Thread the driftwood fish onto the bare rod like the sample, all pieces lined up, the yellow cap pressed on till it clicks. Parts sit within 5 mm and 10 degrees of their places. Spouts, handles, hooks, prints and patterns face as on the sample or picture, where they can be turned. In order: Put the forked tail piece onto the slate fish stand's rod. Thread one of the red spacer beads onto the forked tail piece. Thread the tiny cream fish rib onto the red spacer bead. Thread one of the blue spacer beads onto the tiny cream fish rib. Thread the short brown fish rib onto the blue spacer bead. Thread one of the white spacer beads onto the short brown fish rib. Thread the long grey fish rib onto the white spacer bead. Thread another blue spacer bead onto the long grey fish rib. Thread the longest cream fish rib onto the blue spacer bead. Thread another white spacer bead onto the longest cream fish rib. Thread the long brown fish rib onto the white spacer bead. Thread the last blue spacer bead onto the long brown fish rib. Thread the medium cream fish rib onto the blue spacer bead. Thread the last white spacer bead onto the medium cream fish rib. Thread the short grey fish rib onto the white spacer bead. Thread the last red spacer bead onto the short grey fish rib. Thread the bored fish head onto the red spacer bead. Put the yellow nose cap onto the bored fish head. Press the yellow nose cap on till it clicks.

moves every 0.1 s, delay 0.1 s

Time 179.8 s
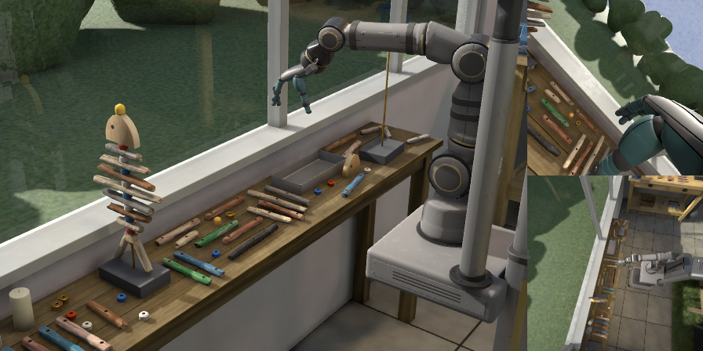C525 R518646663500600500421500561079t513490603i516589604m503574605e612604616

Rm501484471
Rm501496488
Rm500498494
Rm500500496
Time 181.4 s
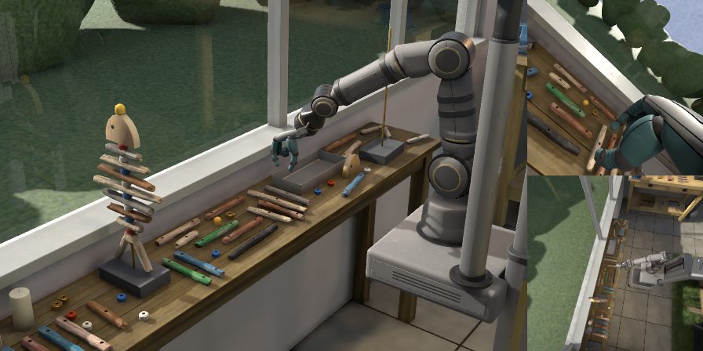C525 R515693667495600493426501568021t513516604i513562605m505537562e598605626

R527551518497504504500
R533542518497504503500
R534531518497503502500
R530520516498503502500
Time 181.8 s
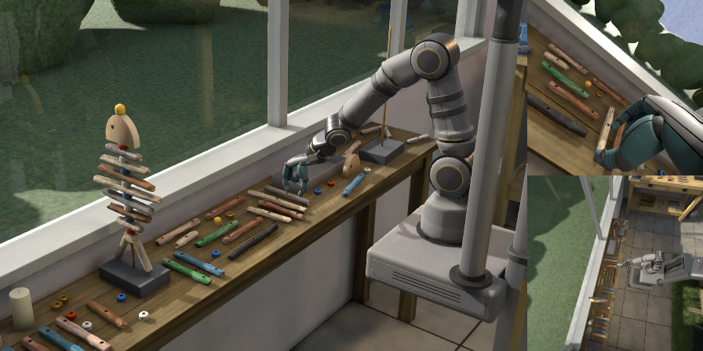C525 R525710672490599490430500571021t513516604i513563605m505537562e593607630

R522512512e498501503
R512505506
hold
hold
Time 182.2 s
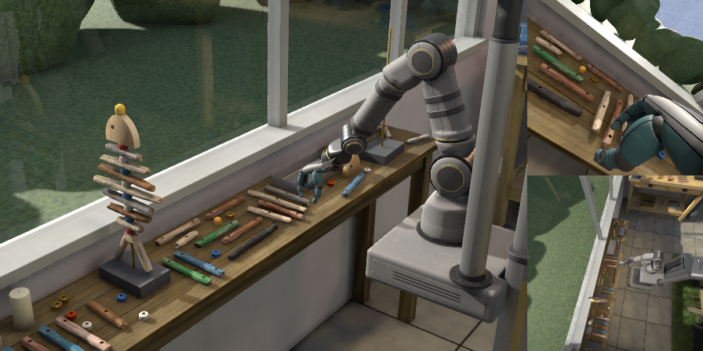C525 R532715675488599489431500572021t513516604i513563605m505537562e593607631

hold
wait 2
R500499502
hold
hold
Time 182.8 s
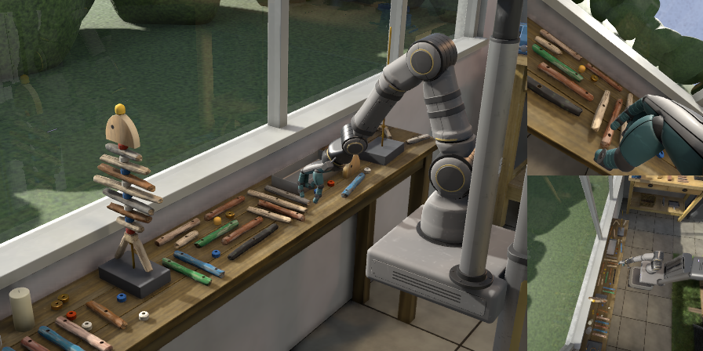C525 R532714676488599489431500572021t513516604i513563605m505537562e593607631

hold
hold
B500496500
B501489500
B502479500
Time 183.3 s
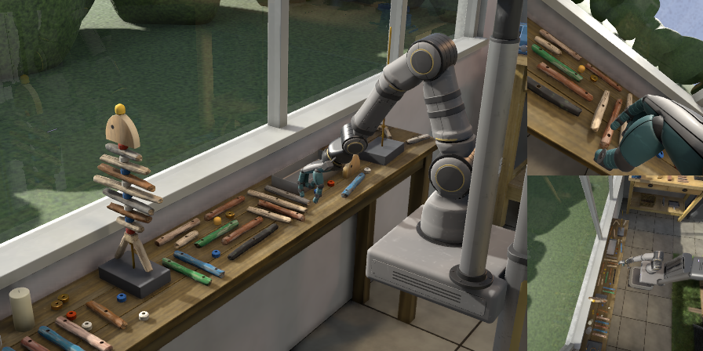C525 R532714676489599489431500572021t513516604i513563605m505537562e594607632

B502470500
B502462500
R500500501 B503455500
B504448500
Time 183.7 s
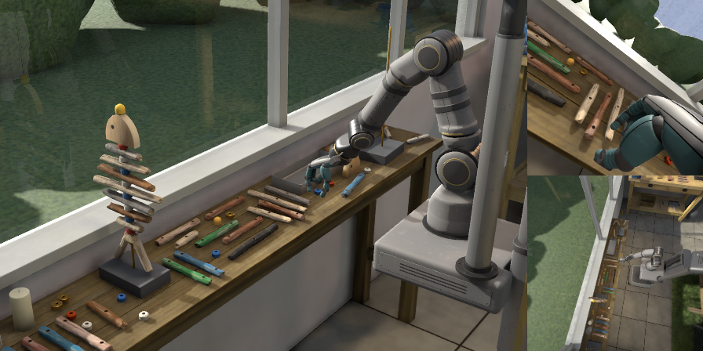C525 R540714688488599489431500572021t513516604i513563605m505537562e602607645

B504442500
B504437500
B504433500
B505431500
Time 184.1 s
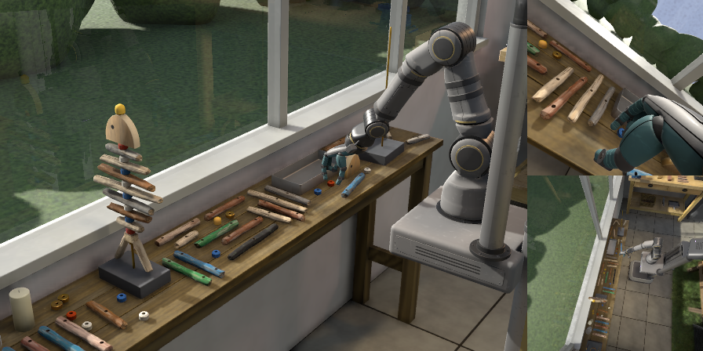C525 R554714709488599489431500572021t513516604i513563605m505537562e617607667

B505429500
B505429500
B505429500
B505431500
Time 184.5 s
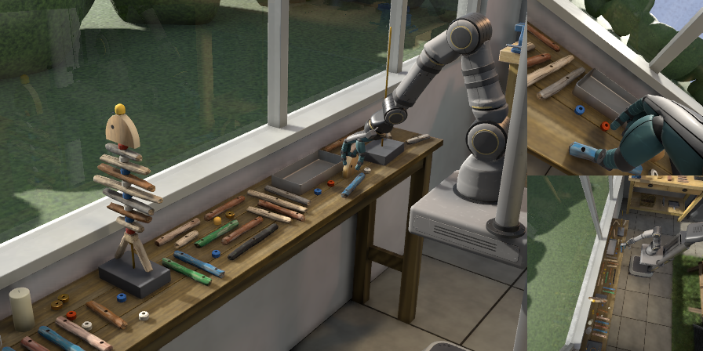C525 R570714734488599489431500572021t513516604i513563605m505537562e633607692

B504435500
B504439500
B504444500
B504450500
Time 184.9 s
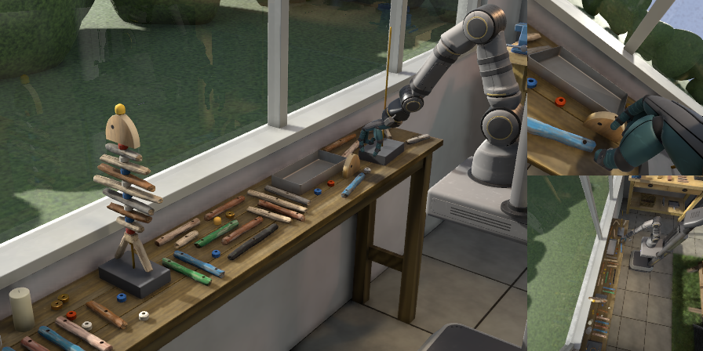C525 R584714755488599489431500572021t513516604i513563605m505537562e645607709

B503458500
B502465500
B502474500
B501482500
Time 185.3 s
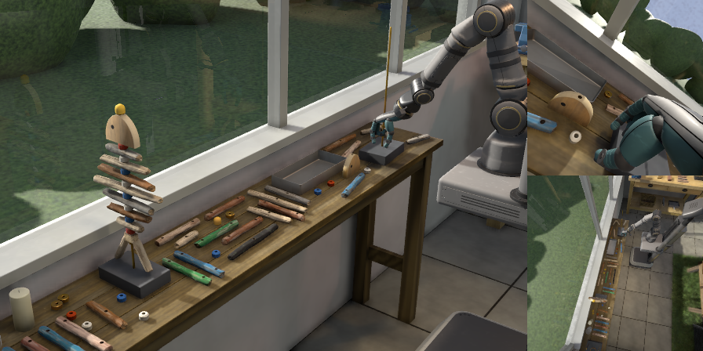C525 R595714772488599489431500572021t513516604i513563605m505537562e656607727

B501491500
hold
hold
hold
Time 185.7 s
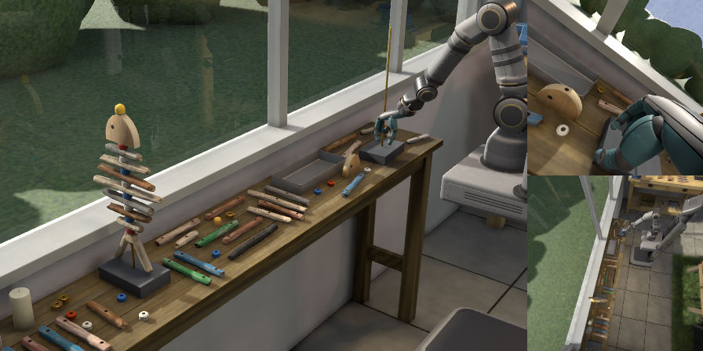C525 R597714775488599489431500572021t513516604i513563605m505537562e658607729

hold
R510504506499501501500
R520508513499502501500
R532512526498503502500
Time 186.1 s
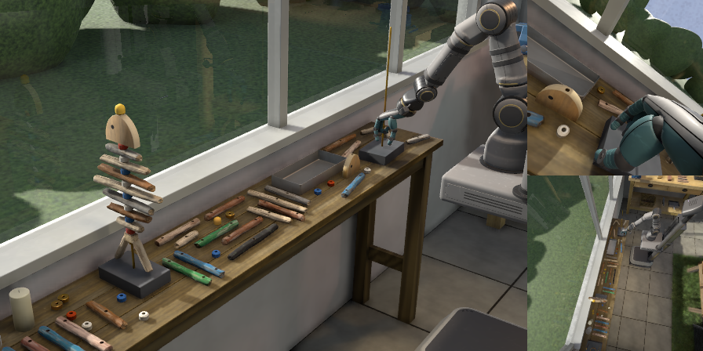C525 R597715775488599489431500573021t513516604i513563605m505537562e658607730

R536514538498504503500
R533514549497505503500
R526512556497505503500
R516508562497505503500
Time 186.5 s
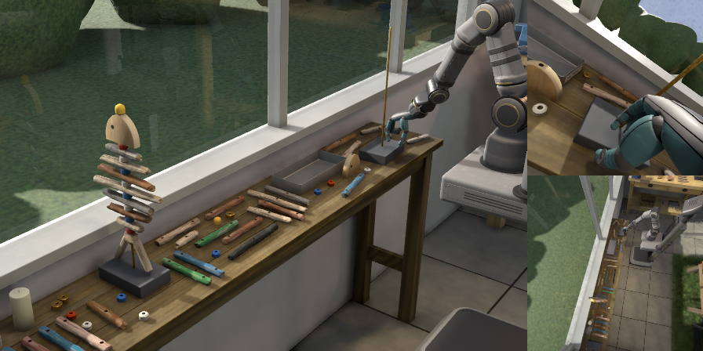C525 R609719786484598487435500576021t513516604i513563605m505537562e657609737

R507505565497505503500
R499502565497505503500
R494501565498505503500e486526532
R490501564498505504500
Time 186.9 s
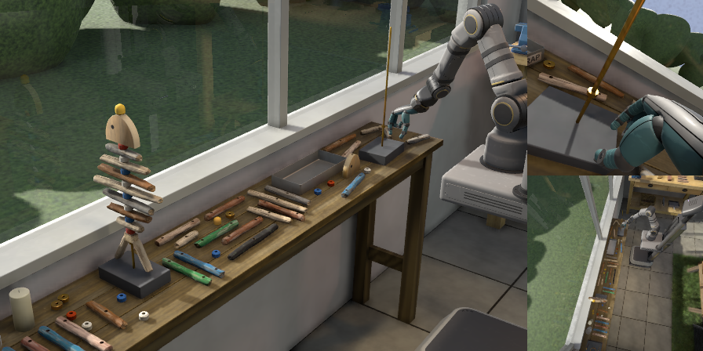C525 R612722811479596483440501580021t513516604i513563605m505537562e653619753

R487502564498505504500
R485505564498505504500
R483507562499505504500
R482511557499504503500
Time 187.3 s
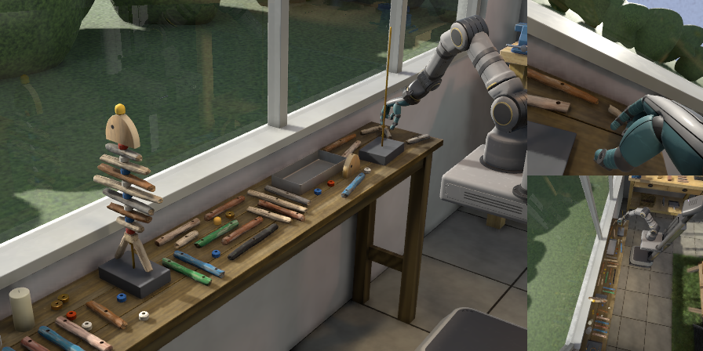C525 R608723834474595481444501583021t513516604i513563605m505537562e648632764

R480514550500503502500
R482515537
R484514525501501501500
R490509513
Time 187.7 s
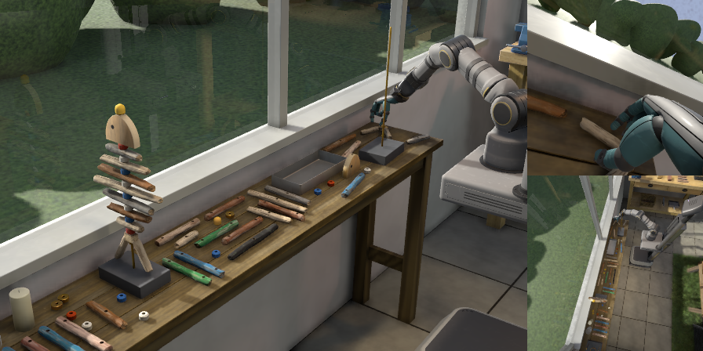C525 R603728850472594481447501585021t513516604i513563605m505537562e645645771

R495504506501501501500
hold
hold
hold
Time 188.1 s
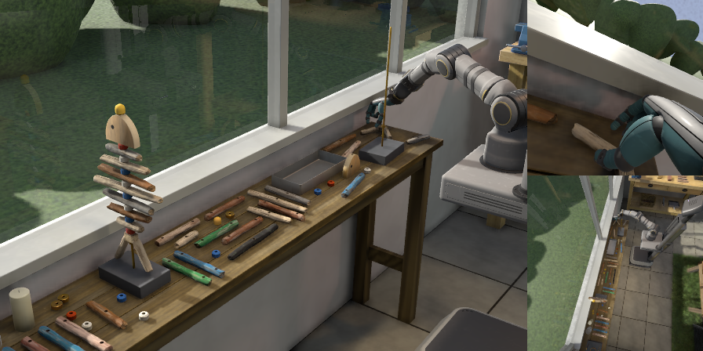C525 R600730853471594482448500585021t513516604i513563605m505537562e645651773

hold
hold
R500499499
hold
hold
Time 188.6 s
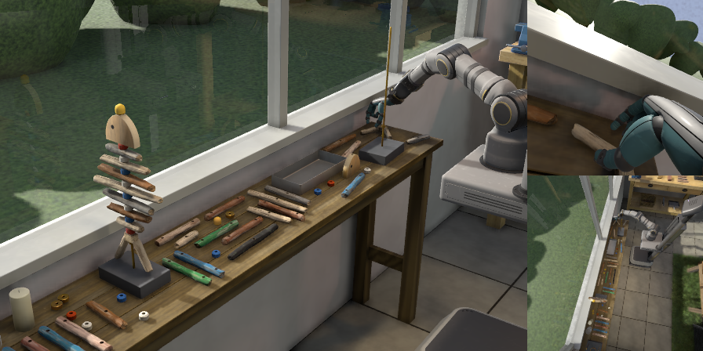C525 R600730853471594482448500585021t513516604i513563605m505537562e645651773

hold
R496508497500499500500t500503500i500497500
R493516495t500505500i500495500
R492518495t500505500i500495500
R495514497500499500500t500504500i500495500
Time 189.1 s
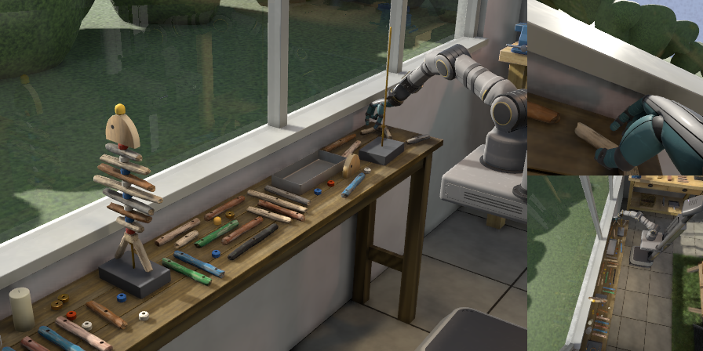C525 R599733852471594482447500585016t513519604i513559605m505537562e644653773

R498507499t500504500i500495500
Rt500504500i500495500
Rt500504500i500495500
Rt500504500i501495500
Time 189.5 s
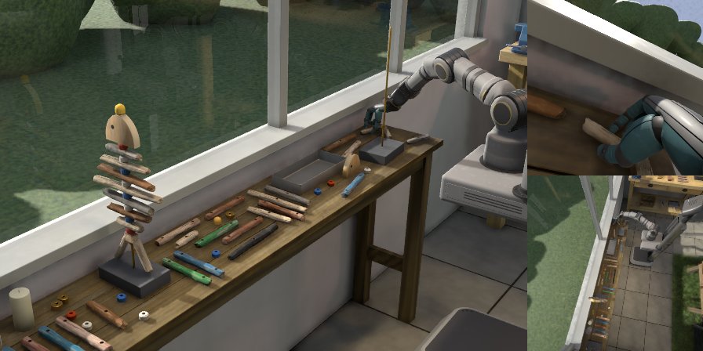C525 R598736851471594482447500584010t513523604i513554605m505537562e644654773

Rt500504500i501494500
Rt500502499i500497499
Rt500506498i501493497m500500498
Rt501511496i502489495m500500497
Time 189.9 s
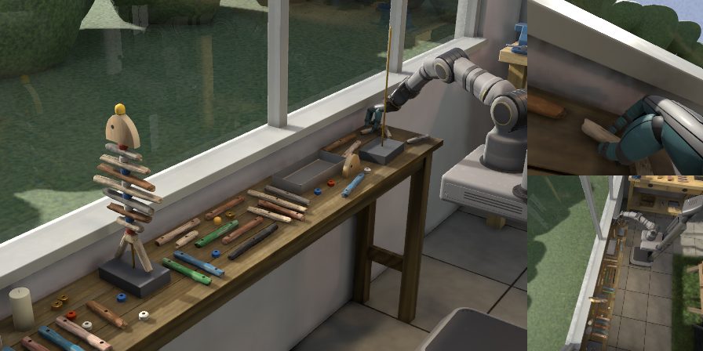C525 R598736852471594482447500585006t513525605i513551606m505537562e644654773

Rt501512496i502489496
R500498499m500500497
R504489497t501512497
R508477493m500500497
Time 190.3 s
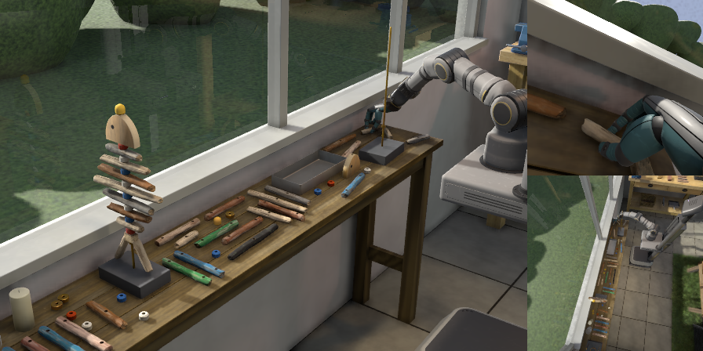C525 R598736851471594482447500585005t513526604i514550605m505537559e644653773

R512462488503497499500
R515453483506494497500
R514453481510490495500m500500498
R513457481512487494500
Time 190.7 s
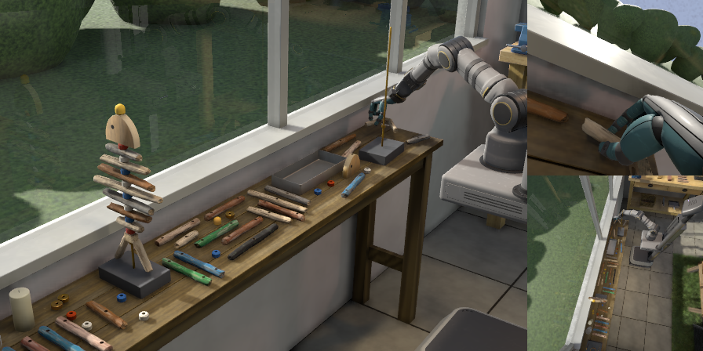C525 R602725848473595484444498583005t513526604i514550605m505537556e645642769

R511462481514485494500
R510465481515484494500m500500498
R510466481515484495500
R510467482516484496500
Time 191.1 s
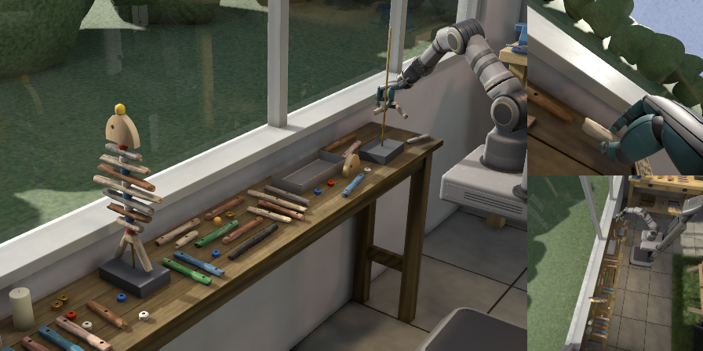C525 R606711841481598497431489571005t513526604i514550605m506537555e648628761

R509466482516485497500
R509467481516485498500
R508467480516485499500
R508467480516484499500
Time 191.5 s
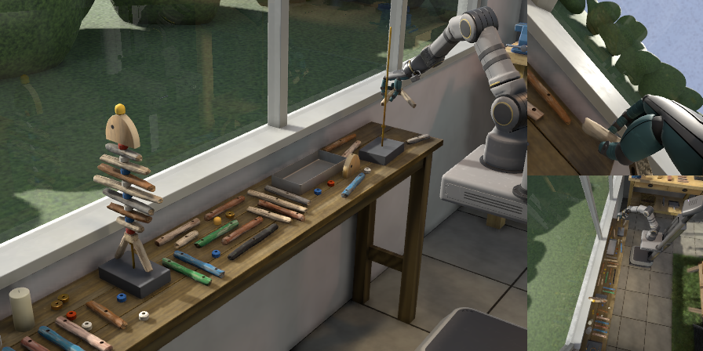C525 R610697834484598516417478551005t513526604i514550605m506537553e656615750

R507466480516485500500
R507466480515485500500
R506467479515485502500
R505468479516484502500
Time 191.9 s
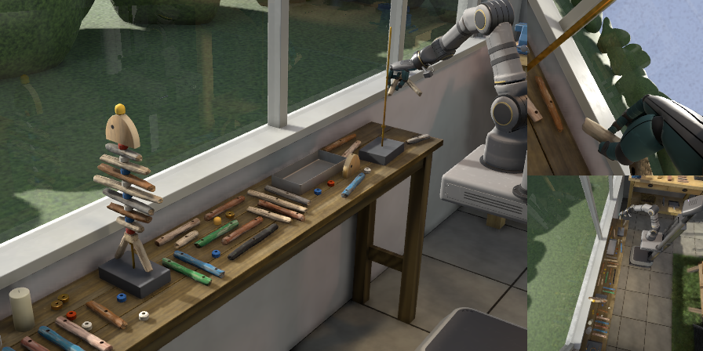C525 R612686828481594530410471532005t513526604i514550605m506537553e661610743

R504468478516484503500
R503468478516485504500
R503469477515485505500
R502470477515485505500
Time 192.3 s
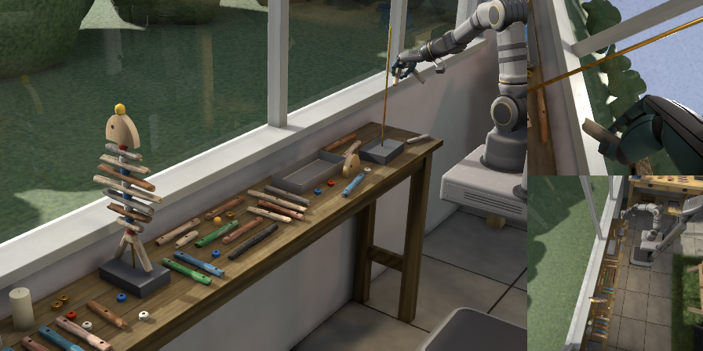C525 R613673820469584545407463505005t513526604i514550605m506537553e669606732

R501470477514485506500
R501470477514485507500
R500471477514484508500
R500472477514484508500t502511496m500501499
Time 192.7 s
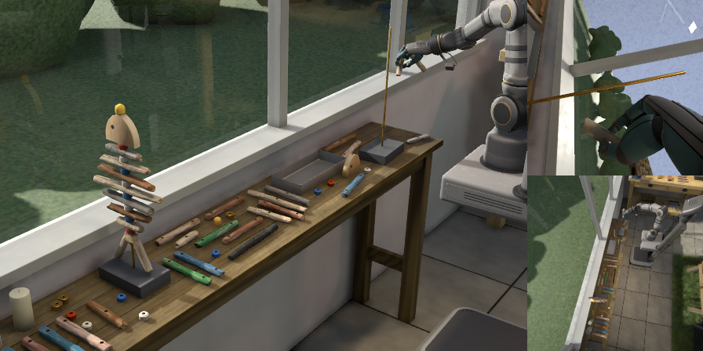C525 R613663813456574551411458484005t513526604i514550605m506537553e673604727

R498472477513484509500
R498472476513485510500
R496472477512485510500
R494473478512485511500
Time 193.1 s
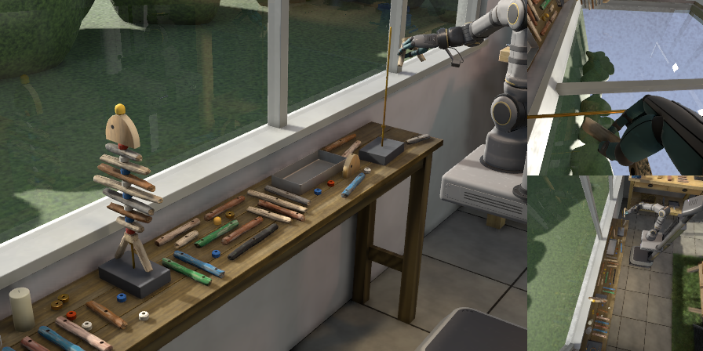C525 R612651803437557553422454457005t514526604i514550605m506538553e677604721

R490473479511484511500
R486474481511485512500
R478475484510486511500
R471477488508488510500
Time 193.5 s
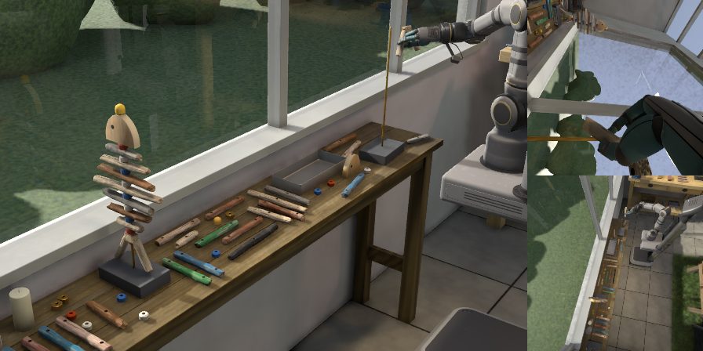C525 R608641795421540547439452437005t514526604i514550605m506538552e676604721

R470483493505491507500
R474489498503495505500
R483494500
hold
